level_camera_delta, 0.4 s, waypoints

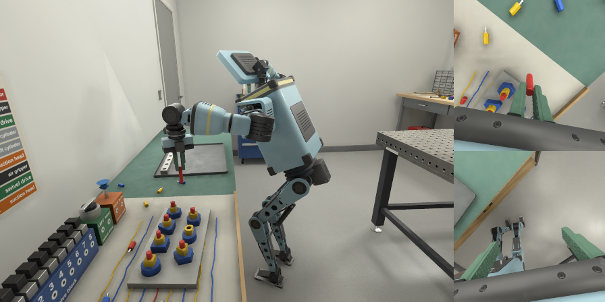R 178 196 1790, 0 100 0, 49 0 87, 110. L -195 365 876, 0 100 0, 91 0 40, 13. Base. Camera 528, -1 33 94, 100 4 0

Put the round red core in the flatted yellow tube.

R500500500500500500500 L538500340499499500487 B500500500
